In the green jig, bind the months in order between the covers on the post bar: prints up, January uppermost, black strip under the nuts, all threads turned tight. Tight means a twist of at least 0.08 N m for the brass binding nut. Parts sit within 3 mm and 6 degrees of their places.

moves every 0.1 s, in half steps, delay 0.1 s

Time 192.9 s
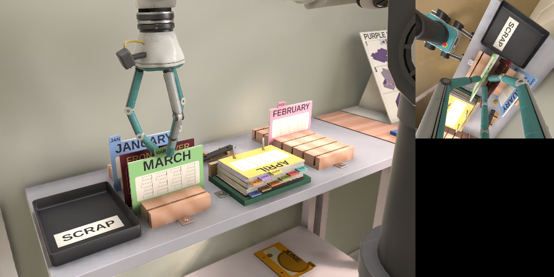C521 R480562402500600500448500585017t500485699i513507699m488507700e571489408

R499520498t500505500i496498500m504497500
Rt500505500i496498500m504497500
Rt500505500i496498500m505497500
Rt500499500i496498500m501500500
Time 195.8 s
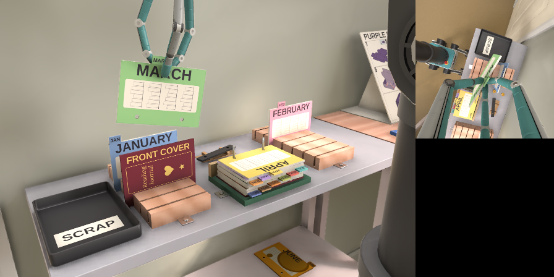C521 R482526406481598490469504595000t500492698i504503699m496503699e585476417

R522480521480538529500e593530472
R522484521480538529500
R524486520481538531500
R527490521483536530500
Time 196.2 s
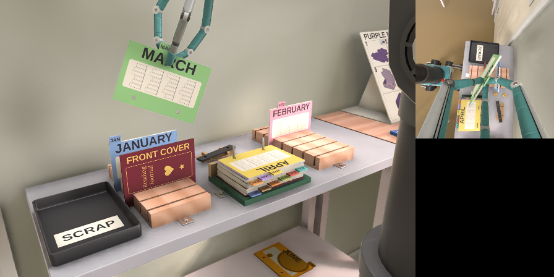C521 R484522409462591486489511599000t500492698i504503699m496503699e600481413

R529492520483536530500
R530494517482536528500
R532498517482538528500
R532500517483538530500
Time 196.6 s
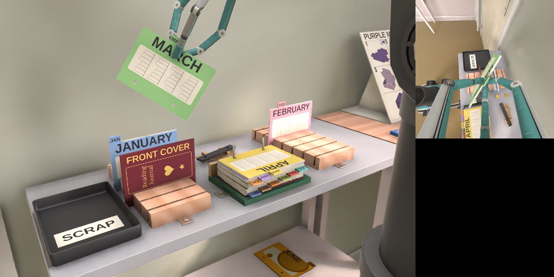C521 R488520413444582487508521597000t500492698i504503699m496503699e616483406

R533504516483538530500
R534504513483536530500
R534508513483536530500
R536510512483536530500
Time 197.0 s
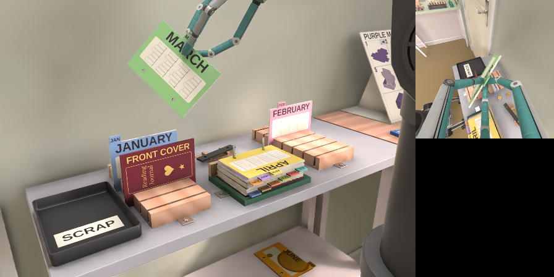C521 R493520417429570493524534591000t500492698i504503699m496503699e631485397

R535514510483538530500
R537516510483538530500
R536520508481538531500
R536522508481536531500
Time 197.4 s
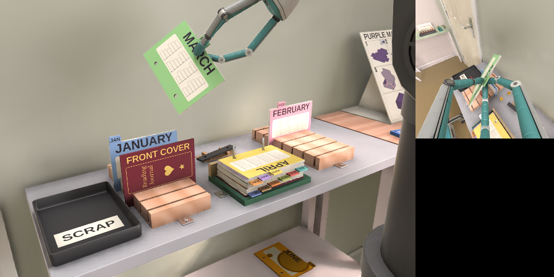C521 R499522420416554505537550579000t500492698i504503699m496503699e645487381

R537524505483536530500
R537526505483536530500
R538528503482538528500
R538532503482538528500
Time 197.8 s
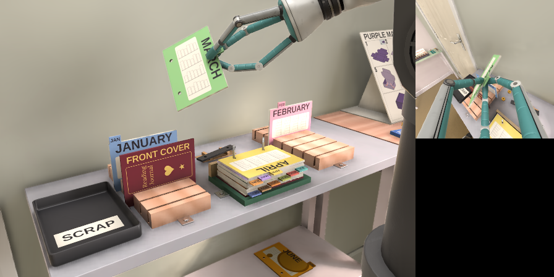C521 R504524422411542516541563566000t500492698i504503699m496503699e650491369

R538534501482538528500
R539536498483538530500
R540538497483538530500
R540542495483538530500
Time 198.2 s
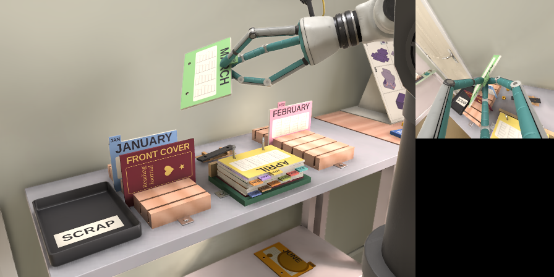C521 R510529424410529531542576549000t500492698i504503699m496503699e649500347

R538544492482538528500
R537548490482538528500
R536550486482538528500
R535554484480538529500
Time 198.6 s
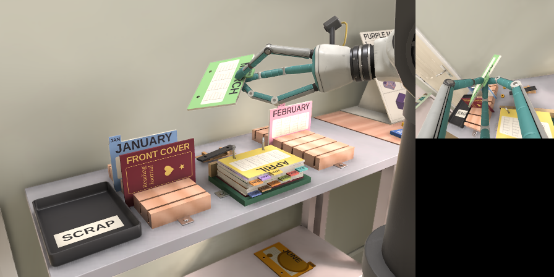C521 R518536424414518548537587532000t500492698i504503699m496503699e643506326

R533556481480538529500
R531558477480538529500
R532564473481540526500
R530566469481540526500
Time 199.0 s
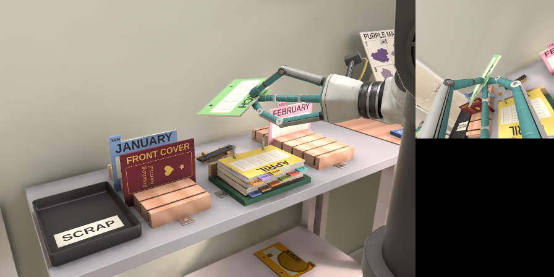C521 R524545423424511564526595515000t500492698i504503699m496503699e635509309

R528572464481540526500
R523572459481536526500
R518566461483532521500
R513554466488526516500e461502461
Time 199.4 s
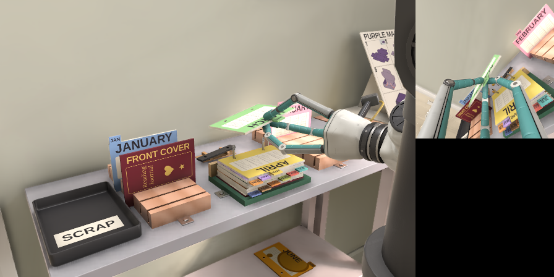C521 R530557418439508579512599500000t500492698i504503699m496503699e625510296

R507534477491516510500
R501516488495508504500
hold
hold
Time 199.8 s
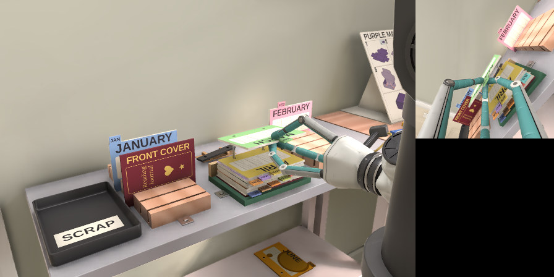C521 R533564414448508585504600493000t500492698i504503699m496503699e620510291

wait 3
R498498501
hold
hold
R496504502503500501500
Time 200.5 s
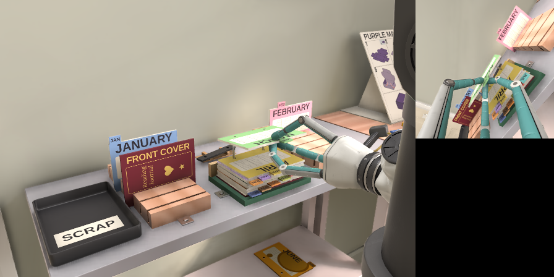C521 R533564414448509585504600492000t500492698i504503699m496503699e619510290

R497510503503500503500
R497518503505500502500
R499520503505500502500
R497522499
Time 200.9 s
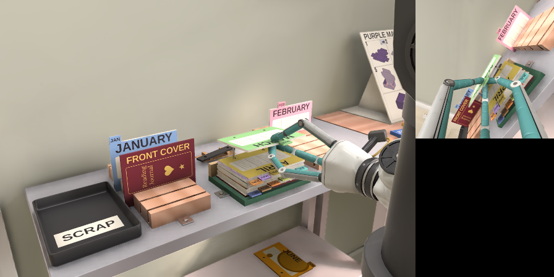C521 R533566415448507585503600494000t500492698i504503699m496503699e620511294

R498520501
R498518501495500498500
R498518501489500494500
R496514502482500488500
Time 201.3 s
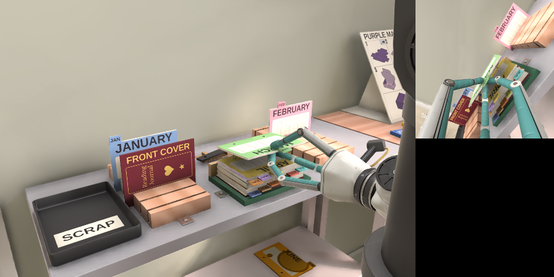C521 R533570415448508585504600493000t500492698i504503699m496503699e620512296

R496512500479500487500
R497506499484500489500
hold
Rm522486489
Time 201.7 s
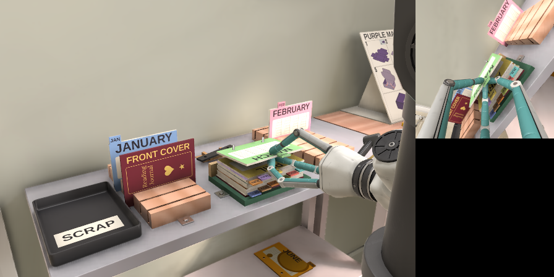C521 R532572415449518584509598484000t500492698i504503699m496503699e613512289

hold
hold
Rt500518493
Rt500509497i489493495m511493495
Rt500499500i500500501m500500501
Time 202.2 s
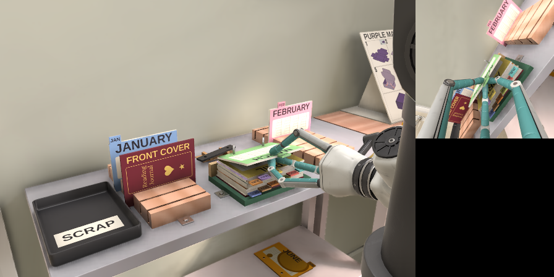C521 R532572415449519584510598484000t500492698i504503699m496504699e612511287

Ri501500500m499500500
Rt500499500i501501500m499501500
Rt500499499i501501499m499501499
Rt500498499i502501499m498501499
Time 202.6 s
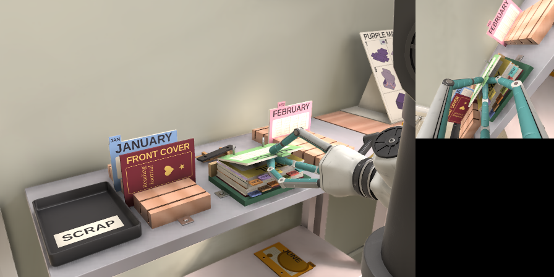C521 R533572415449519584510598484005t500489699i506505700m494505699e612511287

Rt500495500i506502500m494502500
Rt500496501
Rt500498501i505502501
Rm498501500
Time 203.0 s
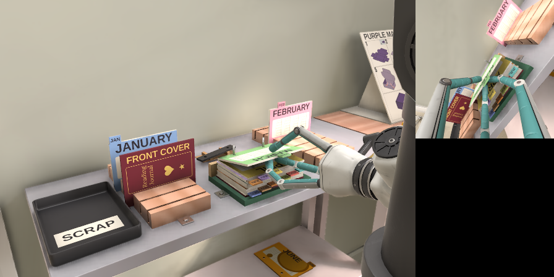C521 R533572415449519584510598484015t500485699i511507699m489507699e612511287

Ri501500500
Rm499500500
R500498496
R504498489
R510498478
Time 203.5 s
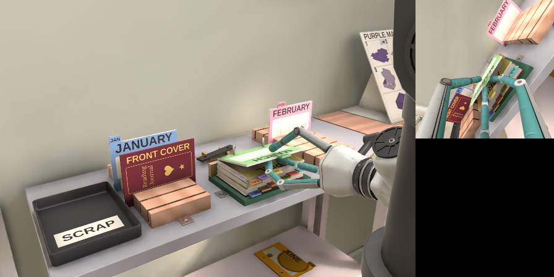C521 R533572415449519584510598484017t500485699i512507699m487508699e612511287

R519500465
R523494459
R526486460501498497500
R520474476503492492500
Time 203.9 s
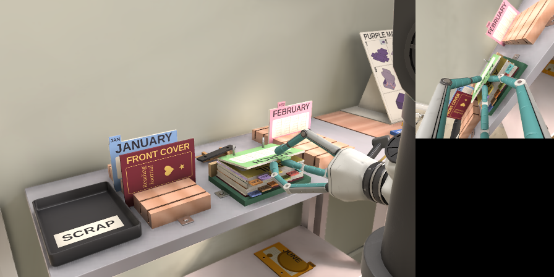C521 R535572410449519584510598483017t500485699i512507699m487507699e616509285

R511466495506484484500
R504464518509476476500
R496464535511470471500
R492466545512468468500
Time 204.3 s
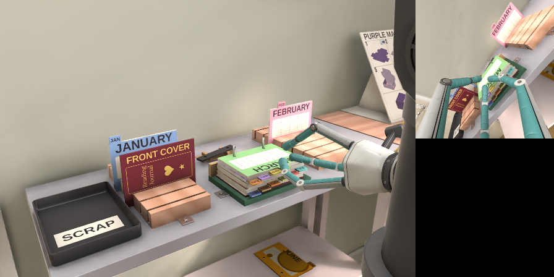C521 R538568408444521580518597487017t500485699i513507699m487507699e621505284

R491468548514466467500
R493470549514464467500t500498500i502501500m498501500
R493470549514464467500
R493470549514464467500
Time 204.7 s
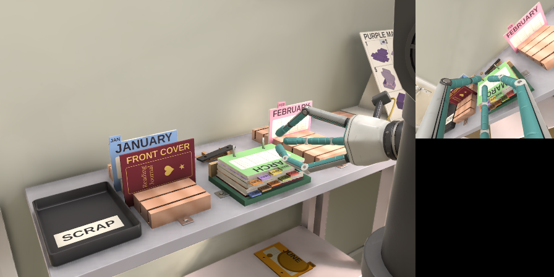C521 R536563415434527570537593499018t500484699i513507699m487508699e626507291

R493472549514464467500
R493472547514464467500
R494472546514464467500e573482623
R494472546514464467500e575472633
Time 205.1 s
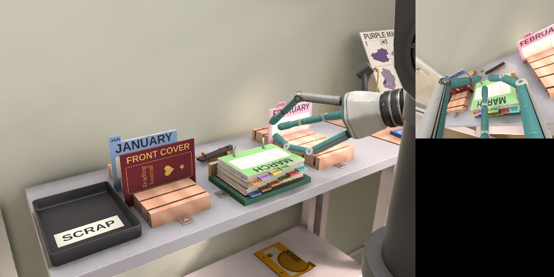C521 R535559422426535558552584516021t500483699i514508700m485508699e636508306

R496474545514462467500e574462642
R497474547514462467500e570452646
R498476545514462467500
R498476545515462469500
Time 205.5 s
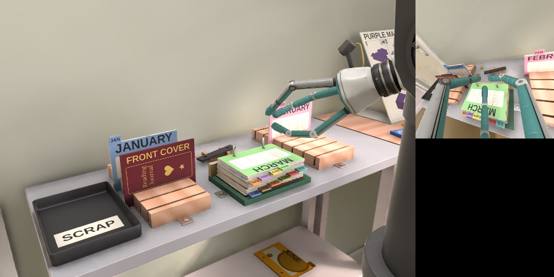C521 R534555429423545545562571535021t500483699i514508700m485508699e648503328

R500476544513462470500
R500478544513462470500
R502478543512462468500
R504480542515462469500
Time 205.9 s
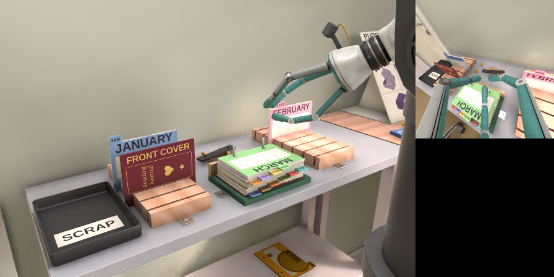C521 R534552436423556532563556554021t500483699i514508700m485508699e656492352

R504480542515462469500
R506482539515462469500
R506484539513462470500
R506484539513462470500
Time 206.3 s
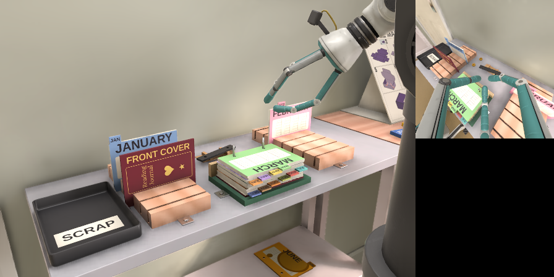C521 R536551443429567521558540571021t500483699i514508700m485508699e657479373

R506486539513460470500
R508486538513460470500
R510490537513460470500
R510492537513460470500
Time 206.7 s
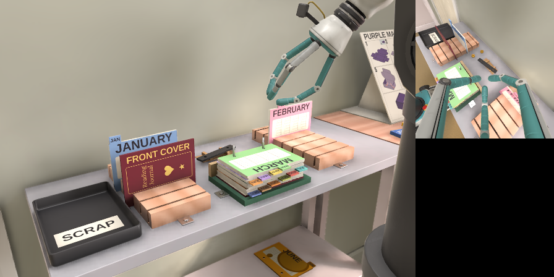C521 R538549450438578511546525585021t500483699i514508700m485508699e652474385

R510494537513460470500
R511494539513460470500
R511496539511460471500
R512498536511460471500
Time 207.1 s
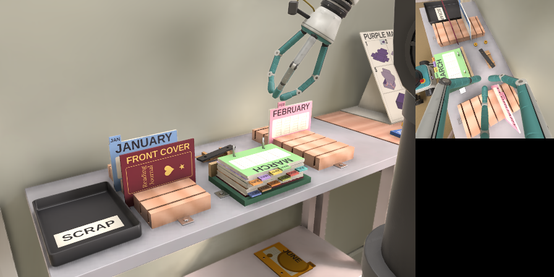C521 R541549456450587504528512595021t500483699i514508700m485508699e645474392

R513500538511460471500
R515502537511460471500
R515502537512458473500
R515504537510458474500
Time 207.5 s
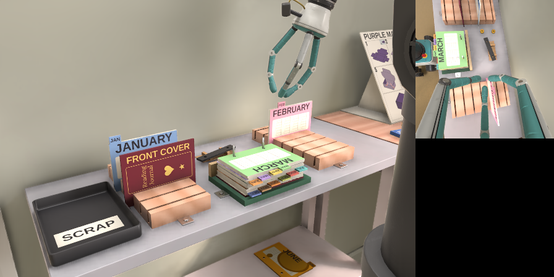C521 R544550462465594499506503600021t500483699i514508700m485508699e636476399

R516506537510458474500
R516508537510458474500
R516510537510458474500
R516510537508458474500
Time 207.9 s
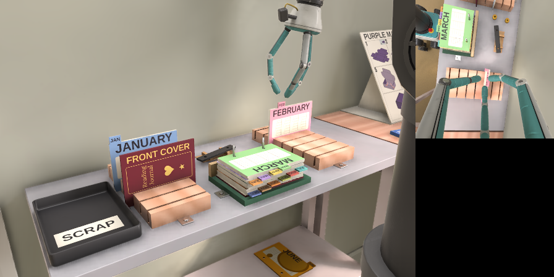C521 R548552469480598498481499598021t500483699i514508700m485508699e628476405

R517512538506458475500
R515510533505460478500
R515508528507466482500
R510504517505476487500
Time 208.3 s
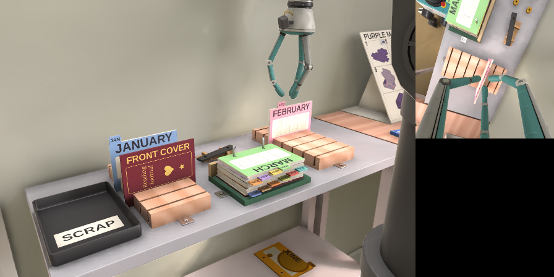C521 R552555476494600498458499591021t500483699i514508700m485508699e619475410

hold
hold
R499498498
hold
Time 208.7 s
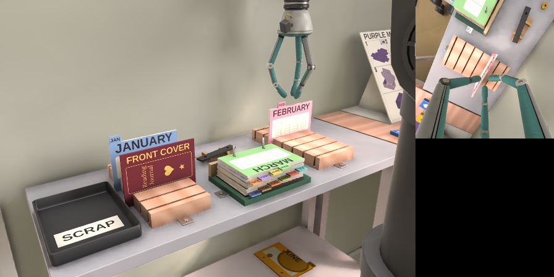C521 R554556478500600500448501586021t500483699i514508700m485508699e616475411

hold
hold
hold
R499496494
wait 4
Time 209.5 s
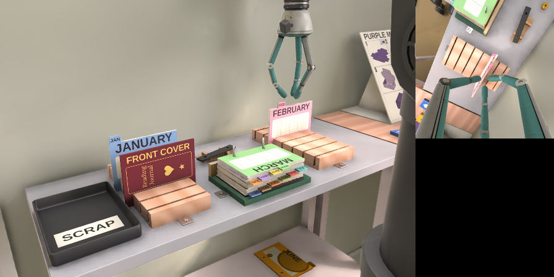C521 R554555478500600500448500586021t500483699i514508700m485508699e617475411

R501508497
R501520497
R501534497
R499540498t500502500i498499500m502499500
R498538496t500504500i496497500m504498500
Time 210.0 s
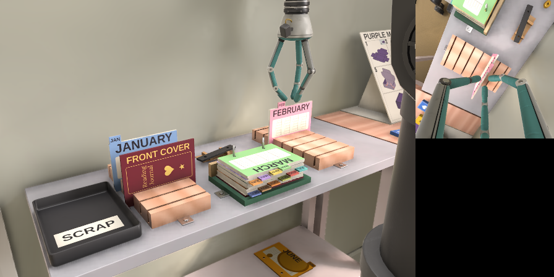C521 R554559478500600500448501586021t500483699i514508700m485508699e616476411

R498532496
R500520496t500504500i496498500m503498500
Rt500504500i495498500m503498500
Rt500504500i495498500m503498500
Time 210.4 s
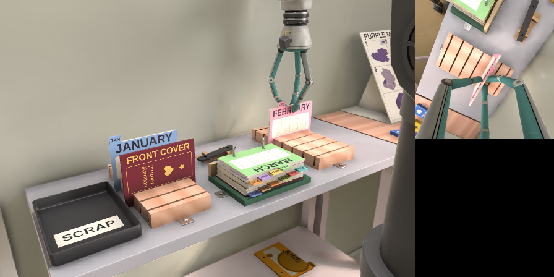C521 R554565478500600499448501586012t500487699i510506700m489506699e614479410

Rt500504500i496497500m504498500
Rt500499500i500499500m504498500
Rm504497500
R499484498m504497500
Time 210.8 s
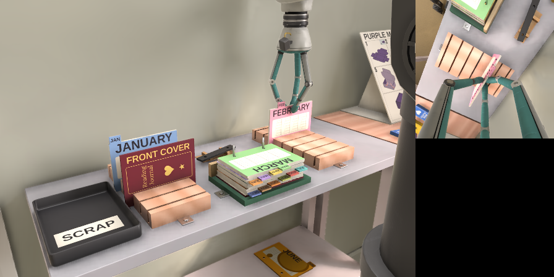C521 R554565478500600500448500586005t500490700i507504700m493505699e614479410

R499462498t500501500i498499500m501499500
R499428498t500508497i489494495m508495495
R498398496t500516494i481489491m517490491
R500376496t500519492i476486487m523486488e523454516
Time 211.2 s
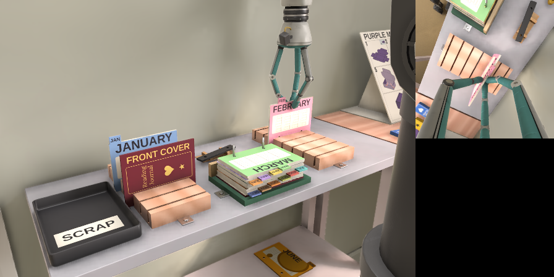C521 R554560478500600500448500586003t500489699i506503700m495503699e616477410

R498366496
R499372494497502503500
R496388491494508511500
R496408486488514518500m521487489
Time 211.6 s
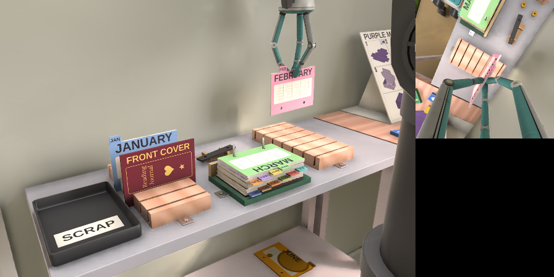C521 R554540478500600500448500586000t500491698i504503699m497503698e619470413

R494430481484520527500
R492446477481526531500
R490460474480528533500
R490468472478528534500
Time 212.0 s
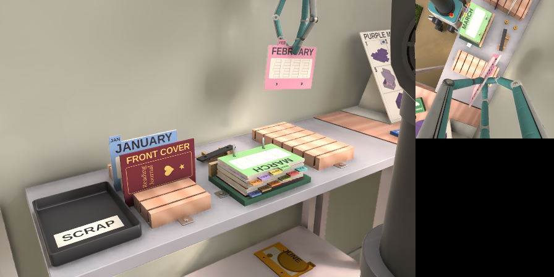C521 R552527475486599493458500591000t500491698i504503699m496503698e624466412

R490472472479528536500
R490480472478528534500
R489484470478530534500
R488490468478530534500
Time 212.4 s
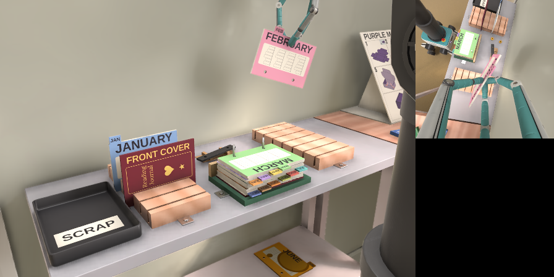C521 R549522471465593486473505596000t500491698i504503699m496503698e631466409

R488494468478530534500
R487498466477530532500e550496465
R487504466477530532500
R486508464478530530500
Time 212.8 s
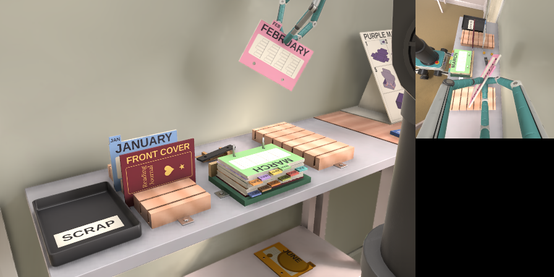C521 R545521465445582482488513598000t500491698i504503699m496503698e639466403

R488514464478530530500
R488516464476530530500
R487520462477532532500
R486524460476532530500
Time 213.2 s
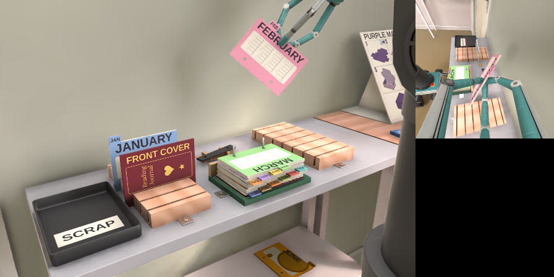C521 R542522460429568484502525597000t500491698i504503699m496503698e647465396

R488528459476532530500
R488530459476530528500
R486532458476532528500
R486534458476532528500
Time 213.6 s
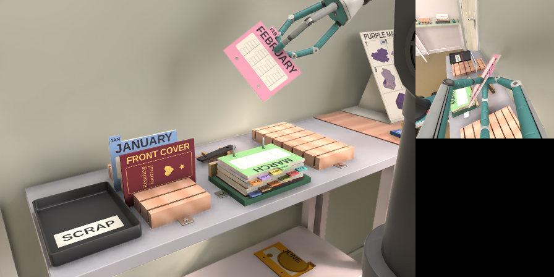C521 R539526454416553490514540591000t500491698i504503699m496503698e653466389

R487536456476532528500
R487538456476532528500
R487540456477532528500
R489542455477532528500
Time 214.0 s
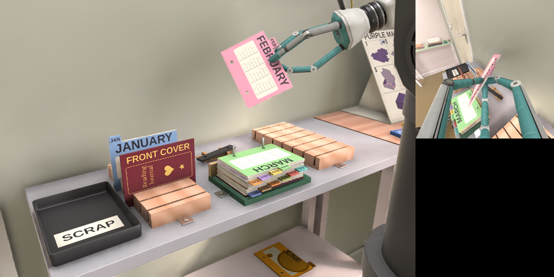C521 R536531448407537500522555581000t500491698i504503699m496503698e657470381

R489542455477534526500
R490542452475534527500
R488542453474534525500e490580404
R490544452474534525500e481586390
